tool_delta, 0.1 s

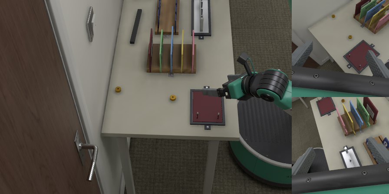R 201 1019 1544, -17 65 -74, -95 8 29, 110. L 182 1025 870, -60 59 54, 76 20 62, 110. Base. Camera 1345, -4 78 63, 100 5 0

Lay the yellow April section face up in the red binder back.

R498501498500500500500 L503501501500500500500 B499508500
